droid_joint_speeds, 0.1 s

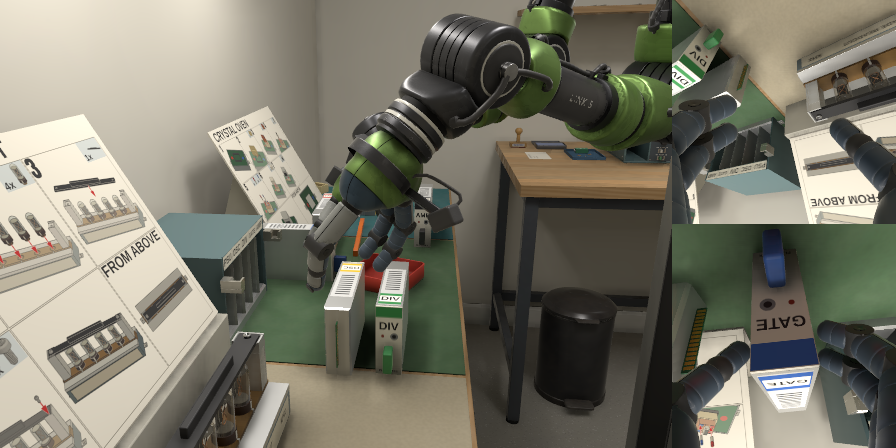R joints -39 17 61 -48 -85 -32, 572 15 929, 54 4 -84, -2 100 3, 49, tips 0 -34 145, 12 32 146, -12 33 147. L joints 42 -6 113 11 -62 -159, 449 452 1058, 35 -24 -91, 57 82 0, 69, tips 0 44 146, 12 -43 147, -12 -43 147. Torso joints 833. Base. Camera 364 1003 1286, 16 -94 -31, -99 -17 -2

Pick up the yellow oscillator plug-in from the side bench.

[-0.03, -0.18, 0.53, 0.02, -0.25, -0.24, 0.61, 0.000, 0.000, 0.000, 0.000, 0.000, 0.000, 0.000, 0.000, 0.000, 0.00, 0.00, 0.00, 0.00, 0.00, 0.00, 0.45, 0.000, 0.000, 0.000, 0.000, 0.000, 0.000, 0.000, 0.000, 0.000, 0.000, 0.000, 0.000, 0.00]
